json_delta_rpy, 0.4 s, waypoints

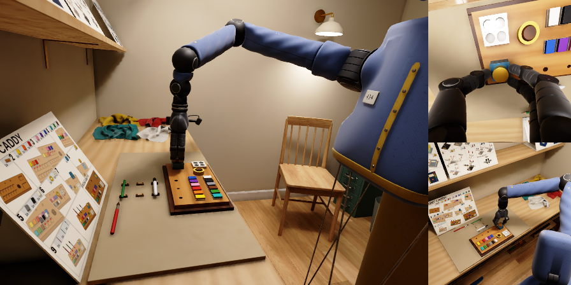R 736 -281 889, -1 0 -100, 7 100 0, 34, tips 0 -29 177, 15 27 178, -15 27 178. Base. Camera 740 645 1237, -15 -94 -30, -99 13 8

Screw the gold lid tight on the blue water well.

{"arm": {"position": {"x": 1.3, "y": 0.8, "z": 0.5}, "rotation": {"roll": 0.2, "pitch": 0.0, "yaw": 46.5}, "thumb": {"thumb_x": 0.0, "thumb_y": 0.5, "thumb_z": 0.0}, "index": {"index_x": 0.0, "index_y": -0.3, "index_z": -0.1}, "middle": {"middle_x": 0.0, "middle_y": 0.4, "middle_z": 0.0}}}
